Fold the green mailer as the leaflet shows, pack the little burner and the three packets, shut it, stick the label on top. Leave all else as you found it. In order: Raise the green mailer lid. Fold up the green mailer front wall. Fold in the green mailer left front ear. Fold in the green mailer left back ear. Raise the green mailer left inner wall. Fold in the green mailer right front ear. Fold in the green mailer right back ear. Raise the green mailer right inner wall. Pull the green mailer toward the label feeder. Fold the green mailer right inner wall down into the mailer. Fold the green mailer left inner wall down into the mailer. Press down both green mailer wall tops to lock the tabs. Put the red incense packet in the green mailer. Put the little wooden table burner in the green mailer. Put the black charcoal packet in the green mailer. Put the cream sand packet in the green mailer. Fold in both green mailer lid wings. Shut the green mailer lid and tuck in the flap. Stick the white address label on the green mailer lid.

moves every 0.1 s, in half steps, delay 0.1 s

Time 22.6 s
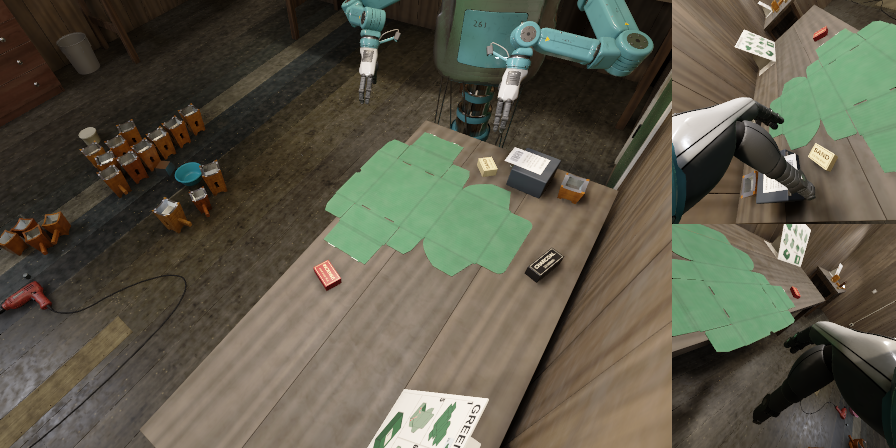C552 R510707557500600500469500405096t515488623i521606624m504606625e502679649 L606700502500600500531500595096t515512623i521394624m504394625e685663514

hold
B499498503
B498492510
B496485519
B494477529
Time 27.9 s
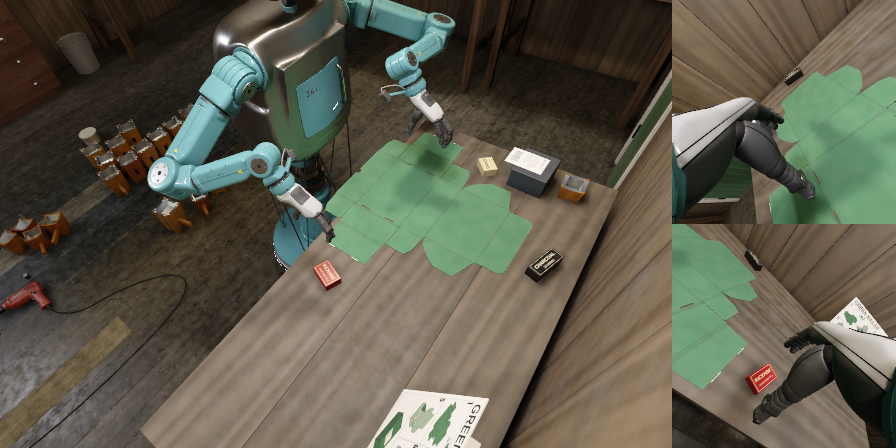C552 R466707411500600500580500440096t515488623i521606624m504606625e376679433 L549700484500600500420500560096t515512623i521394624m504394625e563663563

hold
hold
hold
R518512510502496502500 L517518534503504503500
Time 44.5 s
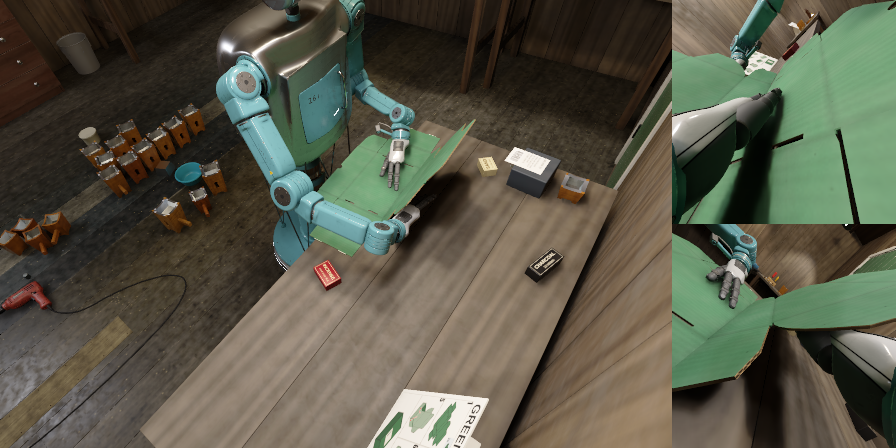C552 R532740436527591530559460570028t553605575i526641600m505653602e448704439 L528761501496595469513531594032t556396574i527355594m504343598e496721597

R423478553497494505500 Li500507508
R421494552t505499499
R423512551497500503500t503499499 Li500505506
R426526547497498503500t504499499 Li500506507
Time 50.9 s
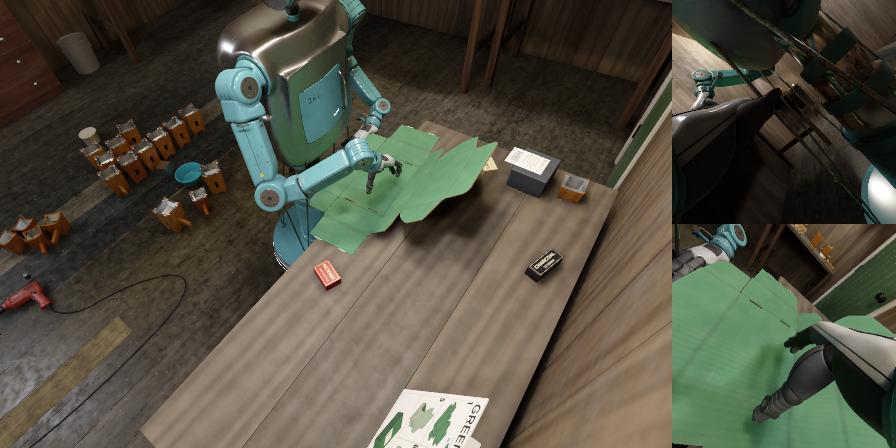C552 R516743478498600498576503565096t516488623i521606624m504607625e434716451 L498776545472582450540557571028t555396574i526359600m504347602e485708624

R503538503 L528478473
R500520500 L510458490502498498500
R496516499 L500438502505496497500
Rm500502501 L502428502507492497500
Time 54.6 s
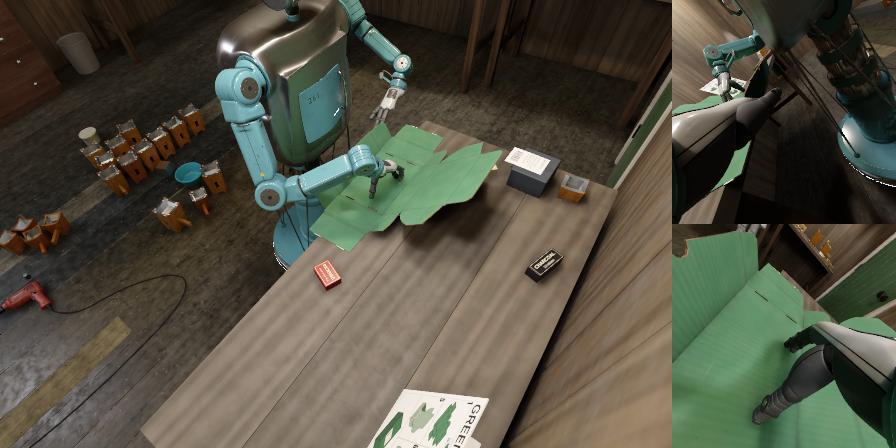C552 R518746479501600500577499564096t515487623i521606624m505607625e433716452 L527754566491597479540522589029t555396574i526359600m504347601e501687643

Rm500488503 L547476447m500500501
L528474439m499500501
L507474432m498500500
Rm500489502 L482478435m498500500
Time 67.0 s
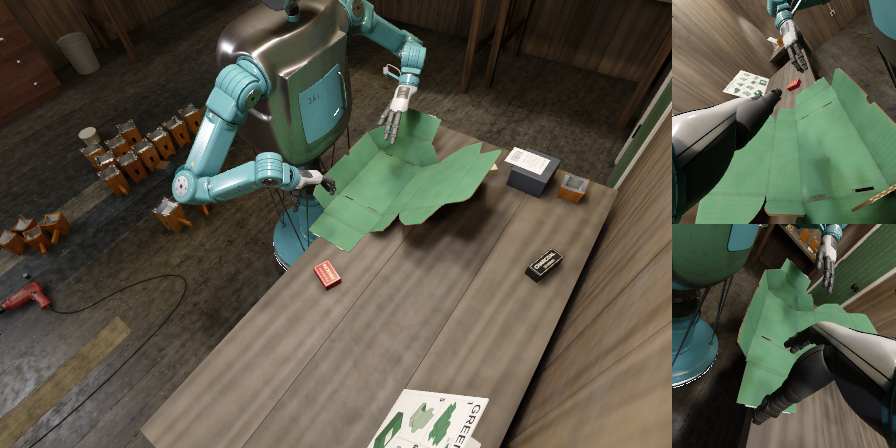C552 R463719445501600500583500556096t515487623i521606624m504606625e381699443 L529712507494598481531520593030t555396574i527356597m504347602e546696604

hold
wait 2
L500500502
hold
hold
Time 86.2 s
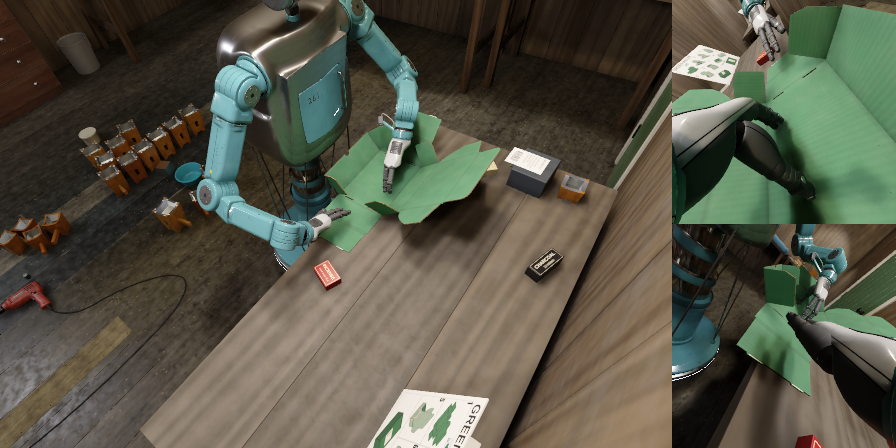C552 R469746428512599512566483573030t555604574i527644597m505653602e395708445 L524746488501600499535501594096t515512623i521394624m504393625e540708581

R449512491505508497500e464498525
R423518485505512495500e450494534
R416520482505512495500e447490535
R416518482505512495500
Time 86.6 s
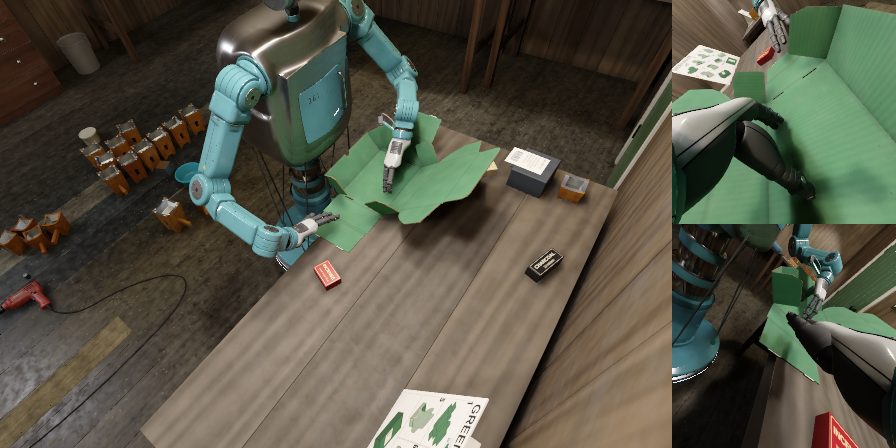C552 R455749425516598515571478567030t555604574i527644597m505653602e386707451 L524746488501600499535501594096t515512623i521394624m504394625e540708581

R418518482505512495500
R418520482505514495500
R418520482503514497500 Lm500514502
R431530487503510497500
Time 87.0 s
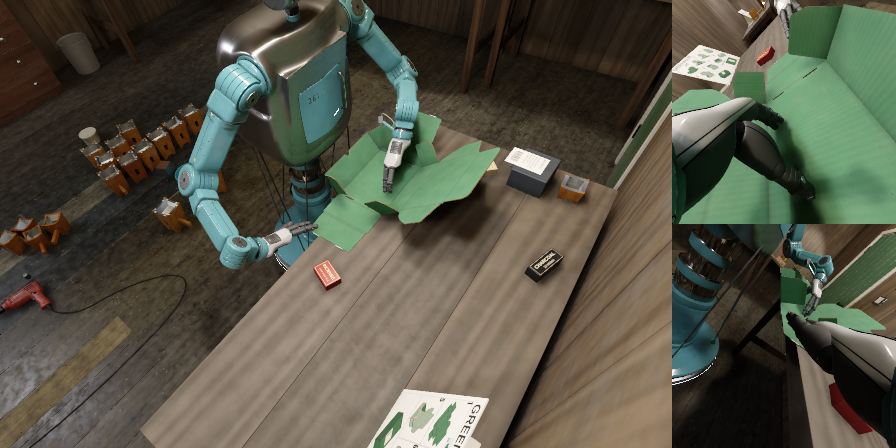C552 R440752422521596516575473560030t555604574i527644597m505653602e379705455 L524746488501600499535501594096t515512623i521394624m504395625e540708581

R456548494505506495500
R488560508505504495500
R518560522503502497500
R539544537 Lm501513502
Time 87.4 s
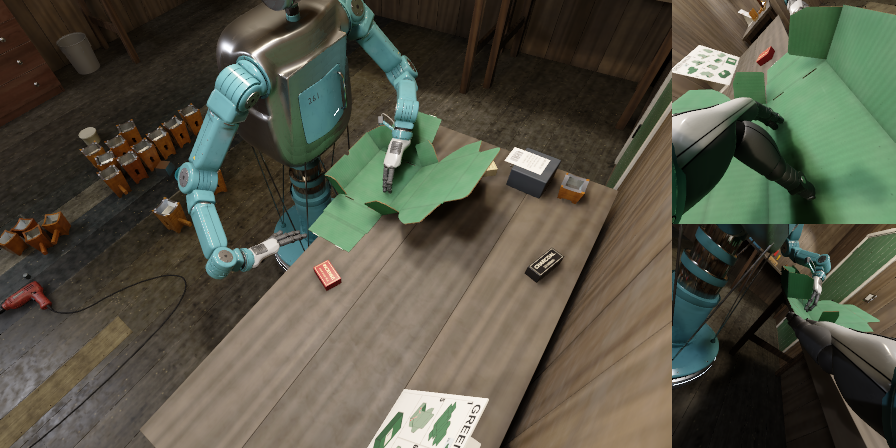C552 R434764423526595519577468555030t555604574i527644597m505653602e379707459 L524746489501600499535501594096t515512623i521394624m504395625e540708581

R554520551500500500500
R552488544
R536454524500498500500
R525434508502494498500m500501499 Lm501513502
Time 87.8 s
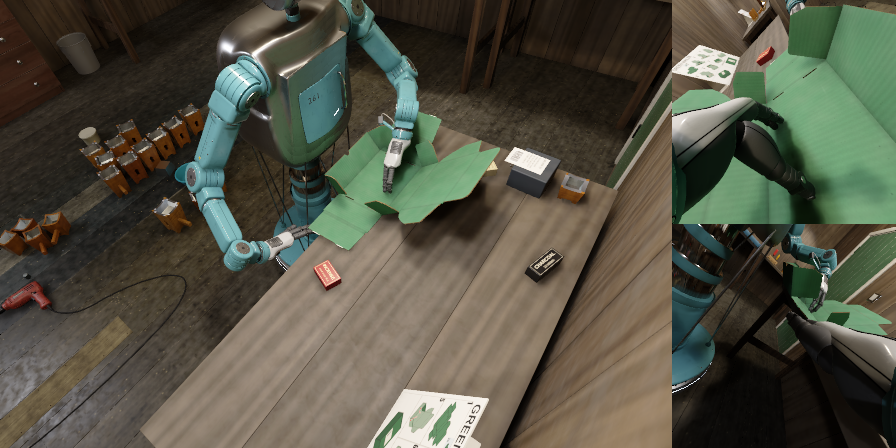C552 R443764431526595519577468556030t555604574i527644597m505653602e381709464 L524746489501600499535501594096t515512623i521394624m504395625e540708581

R526430504502492498500 Lm501512502
R532432505503492497500m500501498
R537436510503492497500
R544440516503492497500m499501498
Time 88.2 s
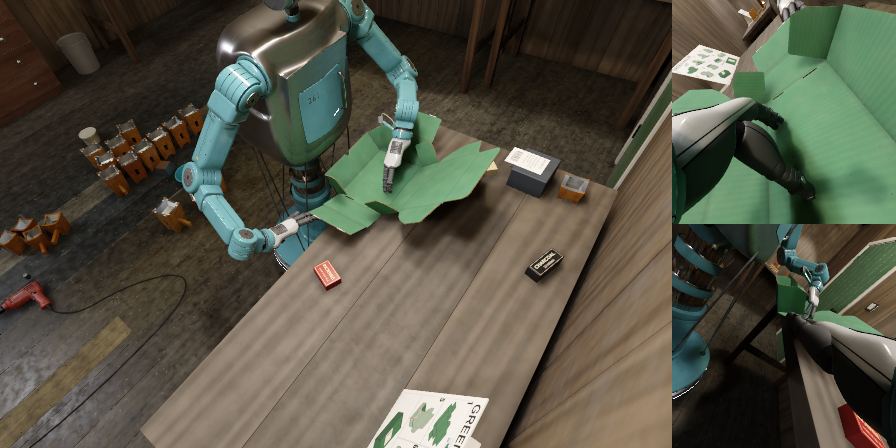C552 R448750432526594521573466559029t555604574i527644597m505653603e380708462 L524746489501600499535501594096t515512623i521394624m504395625e540708581

R546446522502490498500
R549452529502492498500
R551458536503494497500 Lm500511502
R550464542503496497500
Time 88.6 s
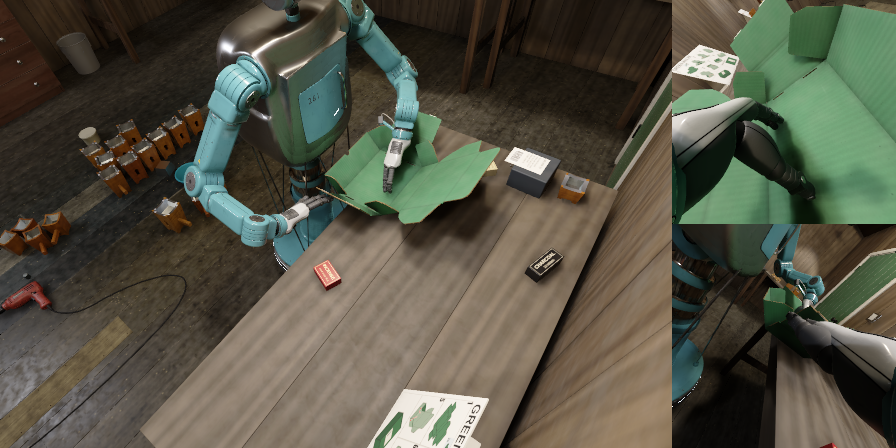C552 R458738438526594524569465563029t555604574i527644597m505652603e382708458 L524746489501600499535501594096t515512623i521394624m504395625e540708582

R548472550
R548480553502498498500m499501499e521518517 Lm501511503
R547488557
R541496554503500497500
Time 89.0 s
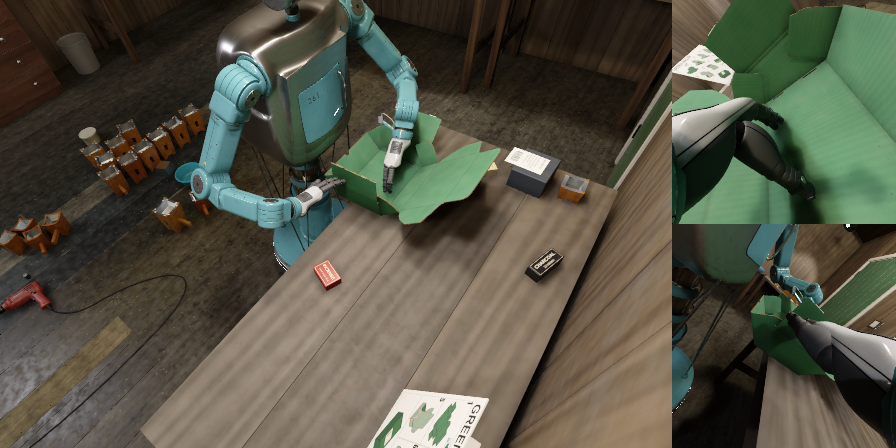C552 R468733448527593526567463564029t555604574i527644597m504653602e386711459 L524746489501600499535501594096t515512623i521394624m504394626e540708582

R537502547m500501499 Lm500510502
R513498517m500502498
R478490471498500502500
R453484436495500503500
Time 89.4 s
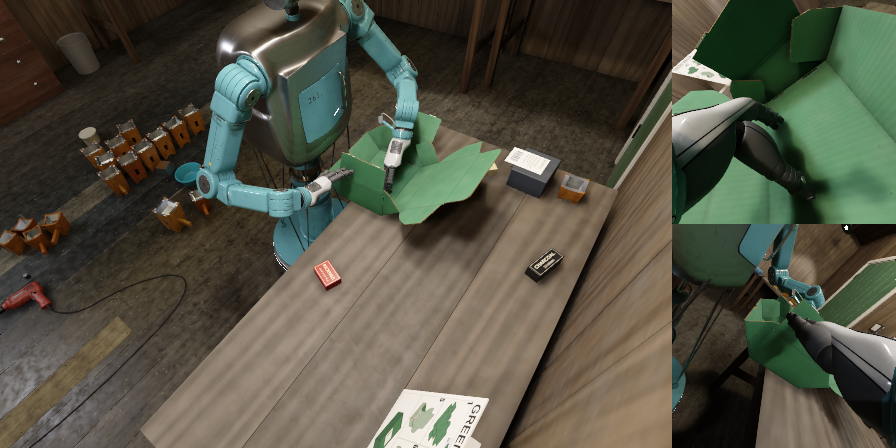C552 R473732455528592526567462564030t555604574i527644597m504654601e389713462 L524746489501600498535501594096t515512623i521394624m504394626e540708582

R447480425495500505500
R449474425494500507500m501500500e484476460 Lm501509501
R453468426494500507500e489474457
R459458427492500508500m501499501e490468451
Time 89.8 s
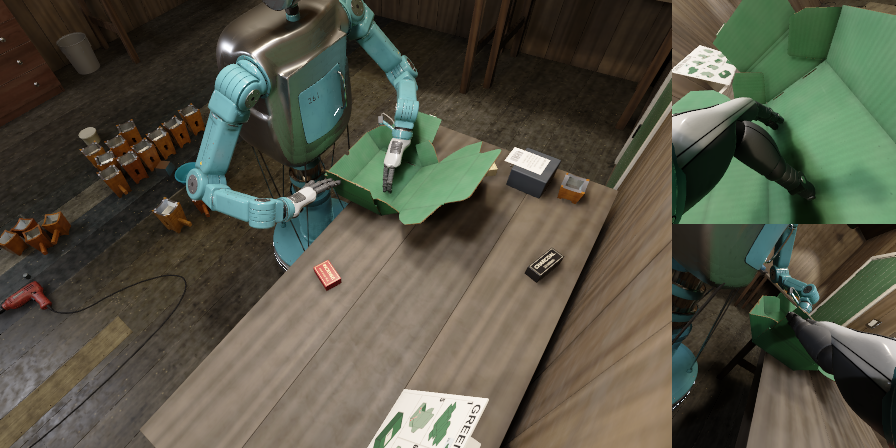C552 R460726437524594522568467565030t555604574i527644597m504654601e384707452 L524746489501600498535501594096t515512623i521394624m504394625e540708582

R464450431492500510500e490458444
R475460447492500508500e486458452
R488480473
R497496493
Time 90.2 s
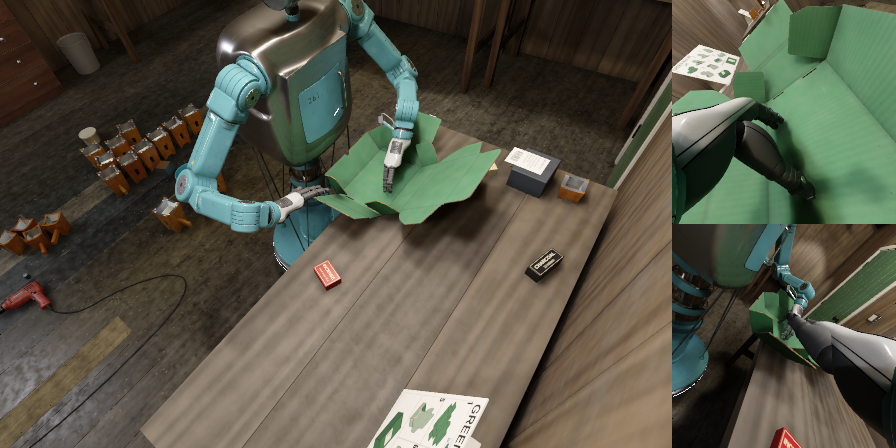C552 R455718426519597517570474567030t555604574i527644597m505653602e382699443 L524746489501600499535501594096t515512623i521394624m504394625e540708582

Lm500509502
hold
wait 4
R507500495508506502500 L501490504509504498500
R512500490516512503500 L502470498507508495500
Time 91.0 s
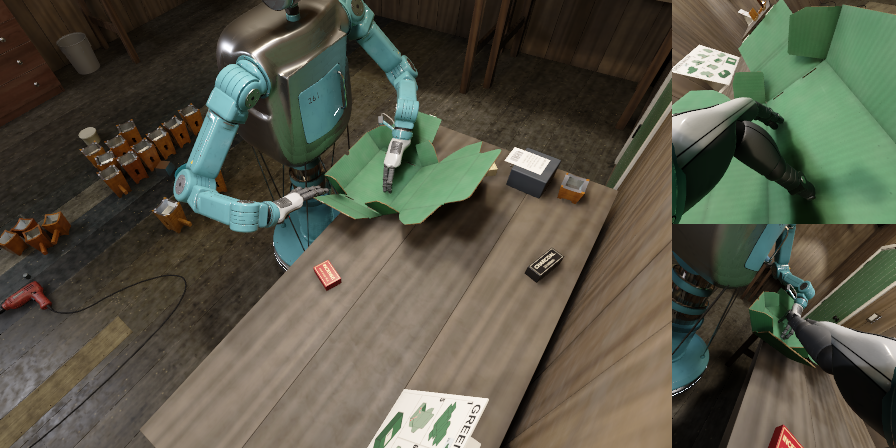C552 R455718426519597518570474566030t555604574i527644597m505653602e382700443 L524746489501600499535501594096t515512623i521394624m504394625e540708581

R513498488520514502500 L503472486500516490500m501503501
R510498490520514502500 L503492478497526485500m500494499
R512500492520514502500 L501508476495530485500m500492498
R514500491520514502500 L504512474493530484500
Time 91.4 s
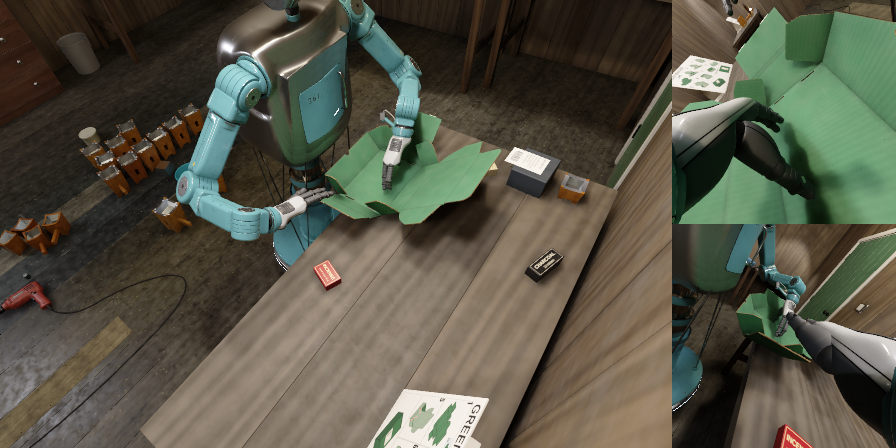C552 R457718424519594530577467554030t555604574i527644597m505653602e384700442 L525742486509600498548497588096t515512623i521394624m504399627e543705576

R512500490520516502500 L505512477493530484500
R512500490520516502500 L506512475493528486500
R512500490518514502500 L518508473494518490500m500499500
R512500490518514502500 L533504472
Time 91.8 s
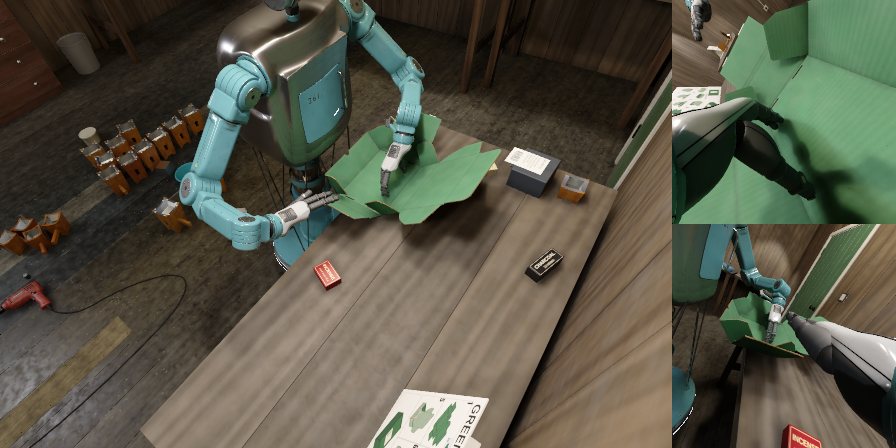C552 R460718423522589541583461540030t555604574i527644597m505653602e386701441 L527745480518598491565495576096t515512623i521394624m504394625e544704571

R512500490520516502500 L541500470
R512500490520516502500 L542502468
R510500490518514502500 L542502468
R512500492518514502500 L539502470
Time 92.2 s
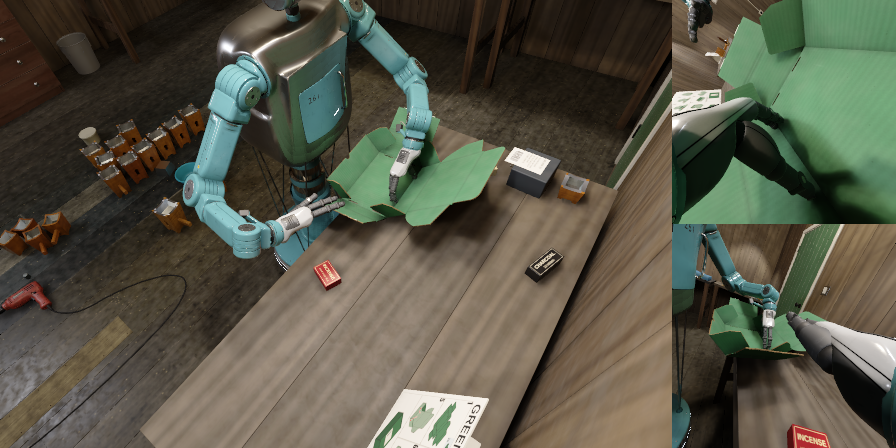C552 R463717421525583550587458526030t555604574i527644597m505653602e388702442 L534745475519598490566495575096t515513623i521394624m505394625e546702567

R512500492520514502500 L541502470
R512500492520514502500 L541502470i500501500
R512500490520516502500 L541502470
R512500490518516502500 L541502470m499500500
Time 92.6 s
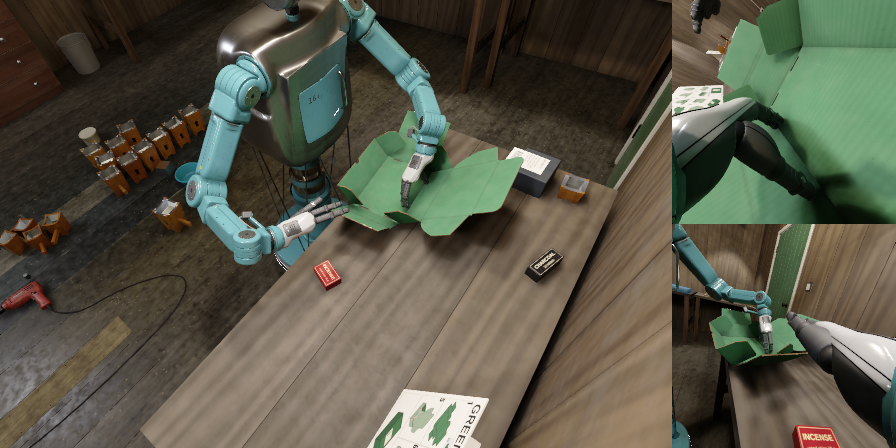C552 R466717420529575559590457509030t555604574i527644597m505653602e389704442 L544745467519598490566495575096t515513623i521394624m505393625e547698558

R510500490518514502500 L541502470
R512500490520514502500 L539504472i499501500
R512500492520514502500 L529504478
R512500492518516502500 L517500489
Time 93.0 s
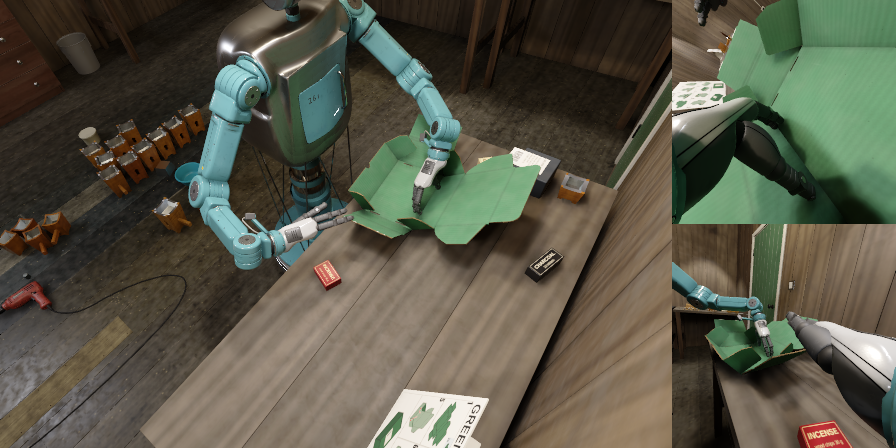C552 R468716418534567565591459495030t555604574i527644597m505653602e390705443 L552745462519598489566496575096t515513623i521394624m504393625e547695552

R512500492518516502500 L487484512m500501501
R510500492518514502500 L461468528
R505500495512508501500 L466474525i501500500
Li501499500
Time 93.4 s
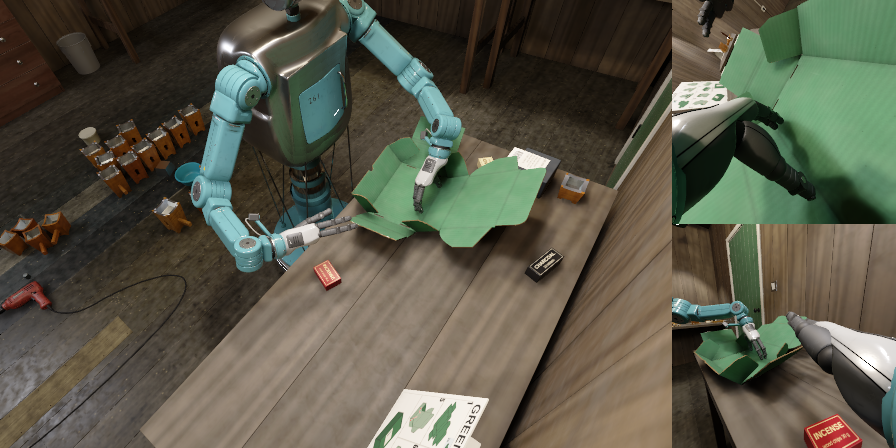C552 R471716417541558570590462478030t555604574i527644597m505653602e391706445 L549741464519598489566495575096t515513623i521395624m504394626e548695556

Lm500499499
hold
hold
hold
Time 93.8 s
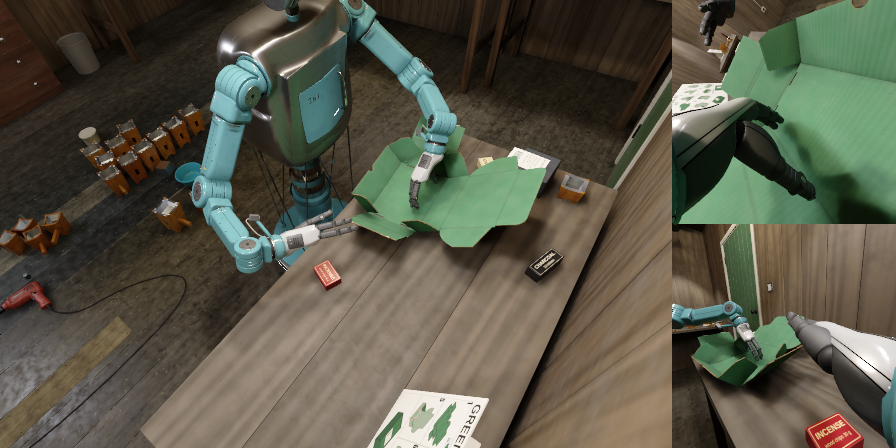C552 R471716416542557571590462478030t555604574i527644597m505653602e391706445 L548741465519598490566495575096t515513623i521394624m504393625e548696556

hold
R500500502 L500498498
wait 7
Ri499499500
Rt509494503i499496505m500498502
Rt522470519i497485515m500489511
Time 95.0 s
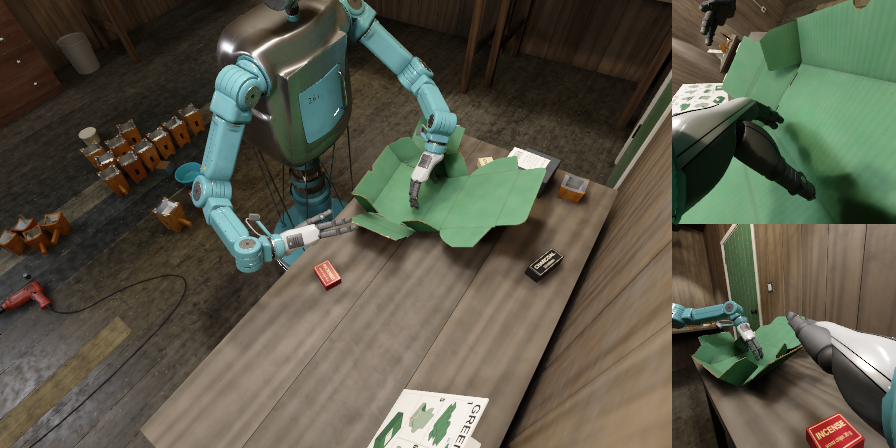C552 R471716417542557571590462478030t557603575i527643598m505653602e391706445 L548741464519598490566495575096t515513623i521394624m504393625e548695556

Rt516440537i496477520m499475518
Rt485416546i495469522m499465518
Rt446412533m500468513
Rt448438515i498485507m500480506
